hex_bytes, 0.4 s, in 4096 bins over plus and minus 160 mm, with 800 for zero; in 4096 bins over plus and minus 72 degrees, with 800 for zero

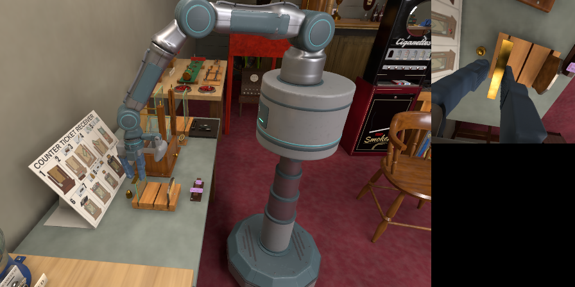R -275 626 780, 3 100 0, 100 -3 -8, 26. Base. Camera 743, 1 52 85, 100 -2 0

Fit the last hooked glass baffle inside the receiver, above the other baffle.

800800800800800800FFA800800800
